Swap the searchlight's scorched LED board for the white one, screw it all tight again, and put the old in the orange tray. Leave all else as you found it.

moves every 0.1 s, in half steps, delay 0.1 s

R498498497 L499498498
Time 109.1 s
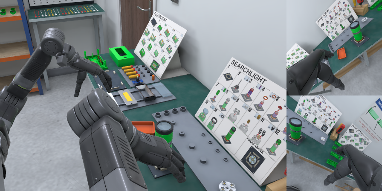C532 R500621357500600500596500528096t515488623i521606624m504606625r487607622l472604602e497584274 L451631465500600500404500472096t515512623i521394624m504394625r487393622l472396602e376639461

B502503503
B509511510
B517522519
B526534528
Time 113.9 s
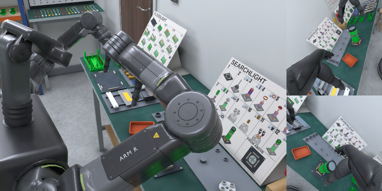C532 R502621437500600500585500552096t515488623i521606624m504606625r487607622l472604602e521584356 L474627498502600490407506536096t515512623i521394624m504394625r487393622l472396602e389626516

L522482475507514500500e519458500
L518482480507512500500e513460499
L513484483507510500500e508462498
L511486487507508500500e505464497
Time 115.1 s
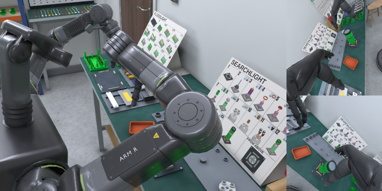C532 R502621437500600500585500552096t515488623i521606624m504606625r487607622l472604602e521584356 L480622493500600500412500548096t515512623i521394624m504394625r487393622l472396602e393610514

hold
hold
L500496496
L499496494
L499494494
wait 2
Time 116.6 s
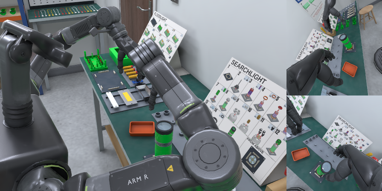C532 R517621428483597516581505558077t515502624i521592625m504595625r488593622l472595607e530600331 L487623478500600500424500565078t515499625i521406626m504405625r488407622l472404607e407609513

R572500449536488532500t500502500i500496500m500495500r500497500 L549508404500556500500t500482499i500511500m500506500
R567506452536486532500t500503500i500500499m500499500 L549508404500560500500t499508499i500498499m500502500
R564516454534486533500t501523498i500491500m500494500 L551508403499560498500l500501501
R554534462534486533500t500499500i500499500m500498500 L551508403499560498500
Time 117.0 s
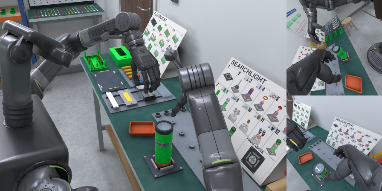C532 R530621420459584535574508567066t515508625i521589625m504591625r488589622l473591609e529615312 L498625460499600500454500589061t515488625i521414626m504411625r488410622l473408608e428608507

R542552470537488534500i500501500 L549508404500560500500e609498433
R526570482537488534500m500501500 L549510404500556500500e601492424
R513580490534488533500 L547512408500550500500
R502584499533488531500 L537522426499540498500l499498499
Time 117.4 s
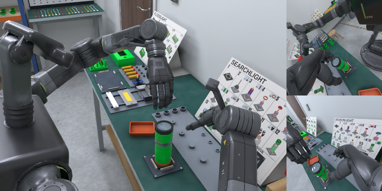C532 R537630415440564548566507574066t515507625i521588625m504588625r488589622l473591609e526627304 L508627443499600500489500599069t515495624i521410625m504411625r488410622l473410609e444608496

R497592502533488531500 L524534448499530498500
R484588512532488530500 L513536476500518500500
R470580520527490526500 L504530491500512500500
R463554525519494516500e489568516 L498522501
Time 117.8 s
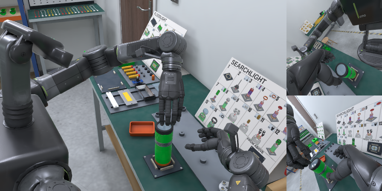C532 R536649416423534554558502582067t515506625i521588625m504588625r488589622l473591609e522647302 L514634431499600500513500599070t515495624i521410625m504411625r488410622l473412609e456611485

R462528523511496510500e490552515 L494514501499504498500
R469508519e494532513 L496506500
R478502514e496518509
R486500508
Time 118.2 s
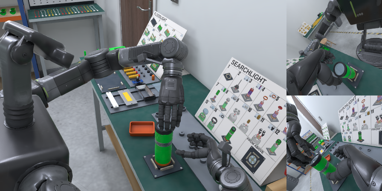C532 R530654420420526554556500583067t515506625i521588625m504588625r488589622l473591609e520654304 L514636431500600499515501599070t515495624i521410625m504411625r488410622l473412609e456613486

hold
hold
R497498499
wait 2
L497498502
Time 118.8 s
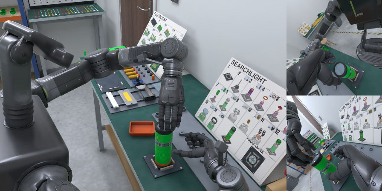C532 R529655421420526554556500583067t515506625i521588625m504588625r488589622l473591609e520655305 L514636430500600499515501599070t515495624i521410625m504411625r488410622l473412609e456613485

R497496502 L496498505
L496498505
hold
hold
R480502510 L497512502
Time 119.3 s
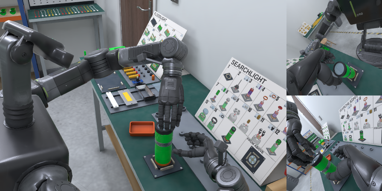C532 R529654421420526554556500583067t515506625i521588625m504588625r488589622l473591609e520655305 L514636431500600499515501599070t515495624i521410625m504411625r488410622l473412609e456613486

R464506522 L498526501e498508504
R450512533 L497540499
R446512535 L497542499
R450514530 L496544500
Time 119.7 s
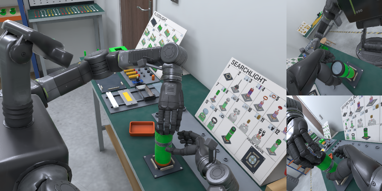C532 R520657426420526554556500583067t515506625i521588625m504588625r488589622l473591609e520656307 L514644431500600499515501599070t515495624i521410625m504411625r488410622l473412609e455616487

R463508525t500502500i500497500m500497500r500497500l500496501 L498536501t500496500i500504500m500503500r500503500l499500500
R477504516t500508500i500492500m500492500r500492500l500491501 L498524501t500491500i500509500m500508500r500508500l500506500
R485502509t500511500i500488500m500488500r500488500l500487500 L497516499t500498500i500501500m500501500r500507500l500503500
R490500503t500511500i500488500m500488500r500488500l500490500 L496506500t501486499i500507500m500504499r500506500l500503499
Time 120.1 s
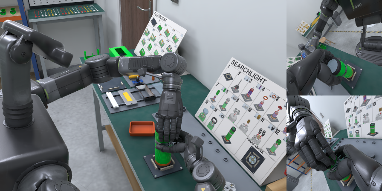C532 R515658430420526554556500583055t515511625i521582625m504581625r488582622l473581610e520657308 L514650431500600499515501599058t515490624i521416625m504416625r488416622l473417610e455620488

Rt500501500i500501500m500491500r500488500l500491499 Lt502469494i500516498m500508498r500505500l499502499
Rt501518498i499492499m500497499r500498500l499500500 Lt504453486i499526496m500514498
R496500500t503538491i499483497m500494498r500497499l500502500 Lt504454484i499529495m500513498l500502500
Rt505552481i499474494m500490496r500498499 L497498499t505453482i499532493m500515497r500503500l500502500
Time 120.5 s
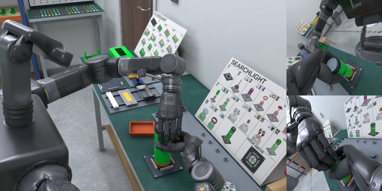C532 R515658430420526554556500583053t515511625i521580625m504578626r487577622l472576609e520657308 L514650431500600499515501599051t515483624i521416625m504418625r488421622l472419609e455620488

Rt505550482m500488496r500493499 Lt505455483i499531494r500504500l500504500
Rt505551480i500471493m500484496l500497500 Lt504460487i499526496m501513498
Lt503468491i499522497m501511498
R497502502r501493499 Lt503476495i500517498m501508499
R498504501 Lt502484497i500513499m501506499
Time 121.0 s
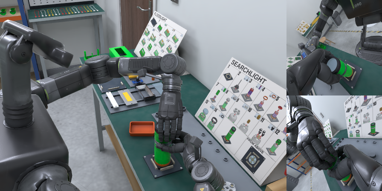C532 R515659430420526554556500583050t516514625i521580625m504579625r487578622l473575609e520657308 L514650431500600499515501599051t514484624i521417625m504419625r488425622l472423609e455620488

R498508501 Lt502488498i500510499m501504499
R498510501 Lt501491499i499508500m500503500
R500512500 Lt502488499i499510500
R499514498 Lt502478496i499514498m500505499
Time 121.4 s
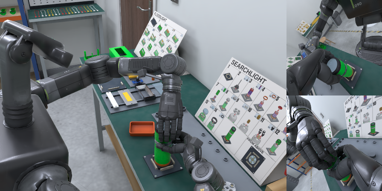C532 R515659430420525554556499583050t517514625i522581625m504579625r488578622l473575609e520658308 L514650431500600499515501599053t514486624i521417625m504419625r488425622l472423609e455620488

Lt504466492i500520497m501508499
Rt501550481i498470493 Lt505459488i500523496m501510498
R498512501 Lt505460488m501511498r500501500
Lt505463489i499522496m501510498l500501500
Lt504467491i499520497
L496498500500494500500t504473494i500517498m500507499
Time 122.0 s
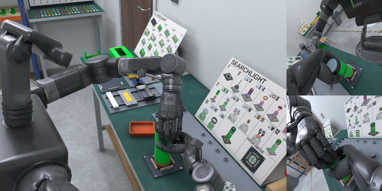C532 R515659430420525554556499583050t518514625i523581626m504579625r488577622l473575609e520658308 L514650431500600499515501599051t514485624i521418626m504420625r488425622l472423609e455620488

Rt500550481m500484496 L495498499501478502500t503479496i500514498m500506499
L495498499501466502500t504483497i500512499m500505499
L497498499500460500500t506486498i499510499m500504499e474490527
L498498501500460500500t509487499i498508500
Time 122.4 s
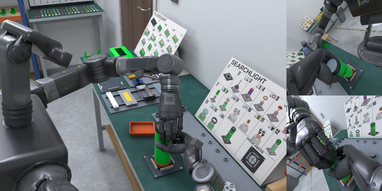C532 R515659430420525554556499583050t518514625i523581626m505579625r488577622l473575609e520658309 L514650431499600500499500600052t510486624i522419625m504419625r488426622l472424609e451620492

Rt499550481 L498496501500458500500t510484498i498509499
L498498501502458499500t510476496i498513498m500506499
L498498501501458497500t510467492i498518497m500508498
L497498499499450498500t508464491i499520497m501509499
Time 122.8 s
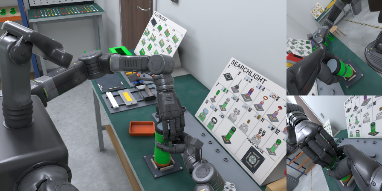C532 R515659430420525554555499583050t518514625i523581626m505579625r488577622l473575609e520659309 L514650431500600500471500596052t514486624i521419625m504420625r488426622l472424609e446618496

L497498499500432500500e463468525
L496496498500416500500t504466491m501508499e460440519
Rt498550481 L496498498500410500500t504469492i499518497m500507498
L496498498499408498500t503474495i499515498m500506499e477428497
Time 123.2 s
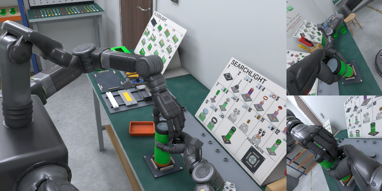C532 R515659430420525554556499583050t518514625i523581626m505579625r488577622l473575609e520658308 L514650431500600501429499571051t516485624i521418625m504420625r488426622l472424609e439608500

L498498497499406498500t503479496i499513498m501505499
L499498498500406500500t503481497i499512499m501504499e513456476
L499498498500404500500t502483497i499511499
L501498497500396500500m501504499
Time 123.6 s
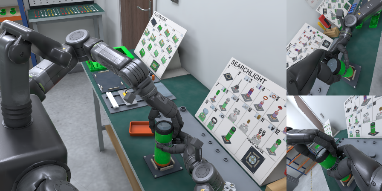C532 R515659430420525554556499583050t518514625i523581626m505579625r488577622l473575609e520658309 L514650431499600500401499514052t516486624i521418625m504420625r488426622l472424609e441599496

L501498497502384499500t503477496i500514499m501505500
L502498499502378499500t504470493i500518498m501507499
Rt497550481r501493499 L501498502502374499500t504466492i500519498m501508499
L501498502500372500500t504467492i499519497e565478395
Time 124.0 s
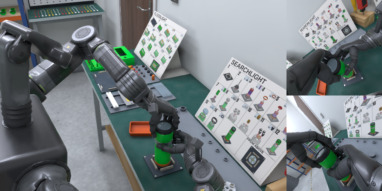C532 R515659430420525554556499583050t518515625i523581626m505579625r488577622l473575609e520658309 L514650431500600499415499448051t515486624i521418625m504420625r488426622l472424609e449593485

L501498502501370502500t505469493i499518497e554474392
L501498502503372501500t505471493i499517497
L498498501503374501500t505473495i499516498m500507499
L499498503503374501500t505475496i499514499m500505499e536514424
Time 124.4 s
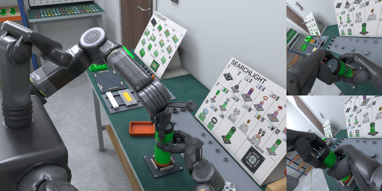C532 R516659430420525554556499583050t518515625i522581626m505579625r489577622l473575609e520658309 L514650431500600499497499400051t514486624i521419625m504420625r488426622l472424609e463591462

L499498505501376502500t505477496i499513499e520490422
L499498505500396500500t504480497i499511499m501504499e510482435
L498498504500422500500t503485498i499508499m500503499e506492456
Rt496549480i498469492 L498498504500456500500t501495500i500503500m500501500
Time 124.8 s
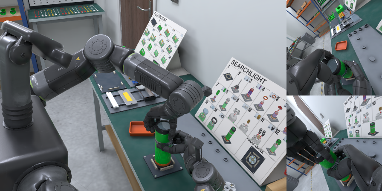C532 R515659430420525554556499583050t518515625i523581626m505579626r489578622l473575609e520658309 L514650431500600500568500427052t515487624i521419626m504421625r488426622l472424609e466589450

Lt499500500i500499500m500499500r500499500l500499500
L498498504t500501500i500498500m500498500r500498500l500498500
Lt501501500i500498500m500497500r500497500l500497500
Lt501501500i500497500m500497500r500497500l500497500
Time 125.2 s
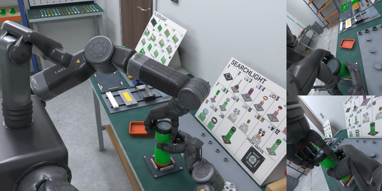C532 R515659430420525554556499583050t517515624i523581626m505579626r489578622l473575609e520658309 L514650431500600500577500436056t513490624i521418626m504419625r488424622l472423609e466589449

Lt501505500i500495500m500495500r500493500l500493500
Lt501504500i500497500m500497500r500491500l501492500
Lt501502500i500499500
L498498501t501499500i500501500l500496500
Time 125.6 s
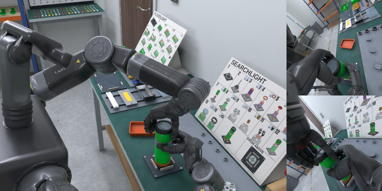C532 R515659430420525554556499583050t517515624i523581626m505579626r489578622l473575609e520658309 L514650431500600500577500436064t514494625i521413626m503415625r488416622l472414609e466589449

L498498501500508500500l500499500
L498498501500546500500e497502518
L498498501500588500500t500499500e492512549
L498498501500616500500e489518567
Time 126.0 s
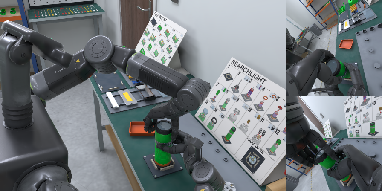C532 R515659430420525554556499583050t517515624i523581626m505579626r489578622l473575609e520658309 L514650431500600500563500422063t515492624i521414626m503415625r488414622l472413609e465590454

L499496503500620500500e480508571
L498498501500618500500
L498498501499618498500
R497514499 L498500501500618500500
